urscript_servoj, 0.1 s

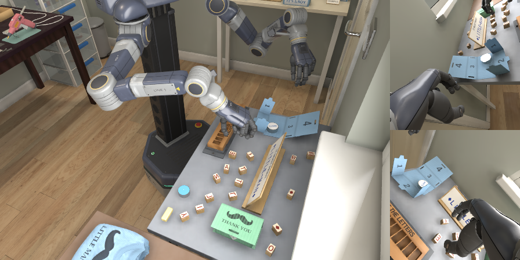R joints 47 80 -78 85 83 -64 -7, 574 -170 114, 1 0 -100, 75 66 0, 53, tips 15 13 124, 24 81 125, 6 81 125, -10 40 66, -22 39 59. L joints 44 46 -40 101 50 -91 -11, 527 214 115, 8 -5 -100, -85 51 -9, 34, tips 15 -22 124, 24 -71 126, 6 -71 125, -10 -41 65, -21 -39 59. Torso joints 455. Base. Camera 1027 -681 779, -58 44 -69, 64 76 -6
servoj([0.8281, 1.4019, -1.3593, 1.4753, 1.4506, -1.1137, -0.1266]) # right
rq_move(113) # right
set_thumb([0.015, 0.013, 0.124]) # right
set_index([0.024, 0.081, 0.125]) # right
set_middle([0.006, 0.081, 0.125]) # right
set_ring([-0.010, 0.040, 0.066]) # right
set_little([-0.022, 0.039, 0.059]) # right
servoj([0.7703, 0.8069, -0.7028, 1.7690, 0.8691, -1.5930, -0.1998]) # left
rq_move(165) # left
set_thumb([0.015, -0.022, 0.124]) # left
set_index([0.024, -0.071, 0.126]) # left
set_middle([0.006, -0.071, 0.125]) # left
set_ring([-0.010, -0.041, 0.065]) # left
set_little([-0.021, -0.039, 0.059]) # left
set_torso([0.455])
set_base([0.000, 0.000, 0.0000])

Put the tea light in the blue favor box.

servoj([0.9493, 1.3829, -1.3285, 1.4271, 1.5208, -1.1590, -0.2991]) # right
rq_move(114) # right
set_ring([-0.010, 0.040, 0.065]) # right
set_little([-0.022, 0.039, 0.060]) # right
servoj([0.7708, 0.8047, -0.7043, 1.7687, 0.8672, -1.5910, -0.2012]) # left
set_index([0.024, -0.071, 0.125]) # left
set_ring([-0.010, -0.041, 0.066]) # left
set_torso([0.456])
set_base([0.000, 0.000, -0.0001])
